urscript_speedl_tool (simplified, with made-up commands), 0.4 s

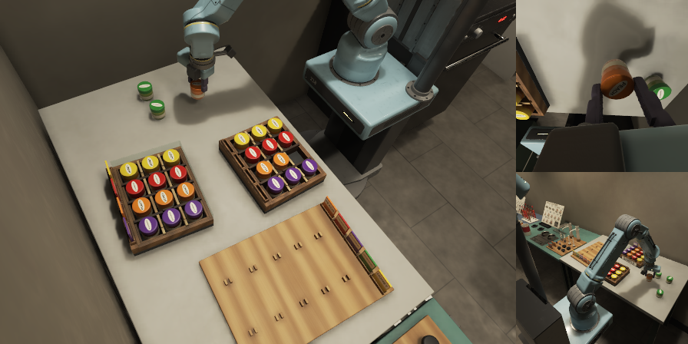R -88 767 778, -1 100 -1, -77 0 64, 41. Base. Camera 861, 8 84 54, 100 -9 0

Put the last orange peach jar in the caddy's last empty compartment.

speedl(in_tool([-0.022, -0.224, -0.038, 0.01, -0.02, -1.65]), a=5)
rq_move(145)
set_base([0.000, 0.000, 0.000])
